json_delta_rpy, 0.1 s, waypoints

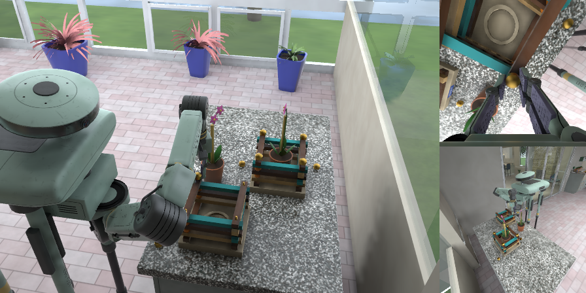R 459 177 162, 0 0 -100, -89 -46 0, 23. Base. Camera 688 -748 967, -14 80 -59, 99 17 0

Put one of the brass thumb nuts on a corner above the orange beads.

{"arm": {"position": {"x": 0.9, "y": -0.1, "z": -0.7}, "rotation": {"roll": 0.0, "pitch": 0.0, "yaw": 4.5}, "grip": 0.28}, "base": {"forward": 0.0, "left": -0.4, "turn_left": 0.0}}
